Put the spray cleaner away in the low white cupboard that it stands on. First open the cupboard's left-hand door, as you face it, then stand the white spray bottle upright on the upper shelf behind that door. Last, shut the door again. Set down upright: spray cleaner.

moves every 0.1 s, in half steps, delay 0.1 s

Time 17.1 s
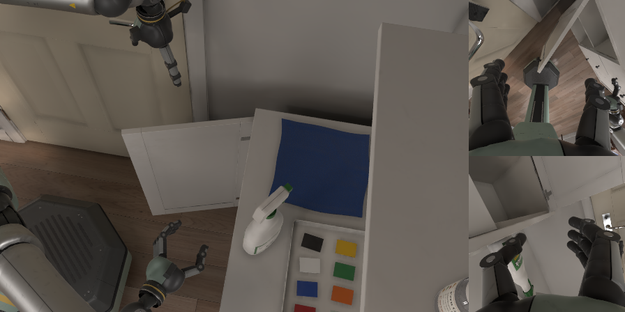C566 R483802330543529585417475551070t500455644i523543647m500543647r477543646e451708261 L463745424499600500558500418126t500576645i523426647m500426647r477426647e377676417

R563452438473502487500t500499500i500501500m500501500r500501500e474426535
R571458461475504489500t500496500i500504500m500504500r500504500e474438533
R572466484477506493500t500493500i500507500m500506500r500506500
R566474503480506498500t500490500i500510500m500510500r500510500e483464524
R557482516486506500500t500488500i500511500m500511500r500511500e478478500
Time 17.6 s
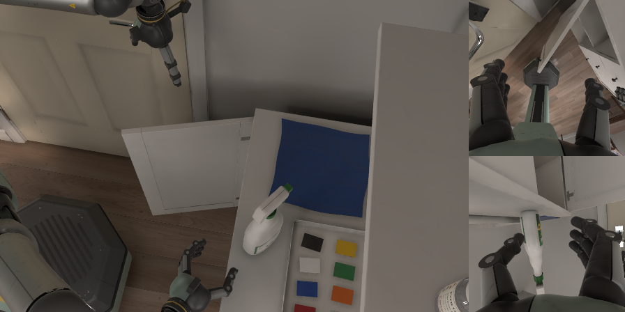C566 R502790317549545575417497556081t500450645i523549647m500549647r477549647e443687271 L463745424499600500558500418126t500576645i523426647m500426647r477426647e377676417

R538490516490504501500t500488500i500511500m500512500r500512500e483492490 L496498500
R525494513r500508500e491498493
R511496509e498500498
R502496504498502500500t500497500
hold
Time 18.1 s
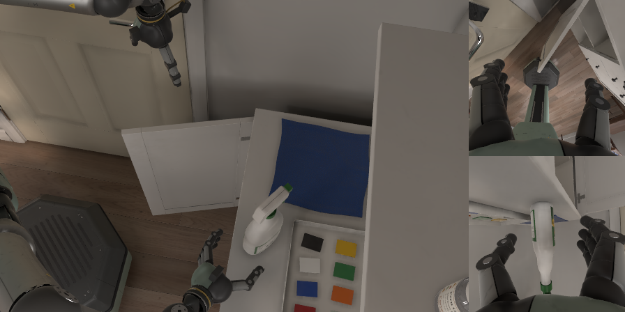C566 R511789320550549571418500558106t500438645i523561647m500562647r477562647e440686269 L463745424499600500558500418126t500576645i523426647m500426647r477426647e377676417

R496498500500500500500
hold
R498498502t500503500i500499500m500499500r500499500
R509498513t500507500i500496500m500496500r500496500e501506490
R524498525498500502500t500508500i500494500m500495500r500494500e498512482
